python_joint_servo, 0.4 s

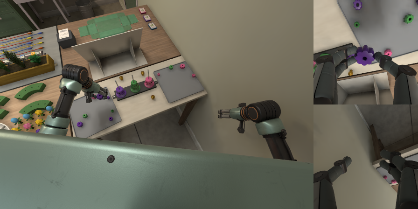R joints -17 35 122 28 -83 -72, 401 -339 171, 30 0 -95, 0 100 0, 57, tips 0 -38 146, 12 36 147, -12 36 146. L joints 1 28 104 27 -97 -75, 449 371 158, 12 2 -99, -16 99 0, 33, tips 0 26 145, 12 -24 147, -12 -26 147. Torso joints 875. Base. Camera 114 7 815, 43 5 -90, 10 -99 0
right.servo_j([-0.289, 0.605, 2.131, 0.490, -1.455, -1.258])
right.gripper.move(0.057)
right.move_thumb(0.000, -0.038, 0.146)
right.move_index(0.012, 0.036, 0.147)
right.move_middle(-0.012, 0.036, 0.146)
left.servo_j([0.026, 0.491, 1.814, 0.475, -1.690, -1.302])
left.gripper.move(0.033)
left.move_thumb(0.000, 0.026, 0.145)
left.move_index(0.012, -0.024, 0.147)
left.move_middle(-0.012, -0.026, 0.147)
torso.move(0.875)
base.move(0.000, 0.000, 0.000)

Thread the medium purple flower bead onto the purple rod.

right.servo_j([-0.291, 0.608, 2.133, 0.491, -1.453, -1.257])
right.move_middle(-0.012, 0.037, 0.146)
left.servo_j([0.309, 0.261, 1.672, 0.250, -1.856, -1.393])
left.gripper.move(0.019)
left.move_thumb(0.000, 0.014, 0.142)
left.move_index(0.012, -0.016, 0.144)
left.move_middle(-0.012, -0.016, 0.144)
base.move(0.000, 0.000, -0.001)
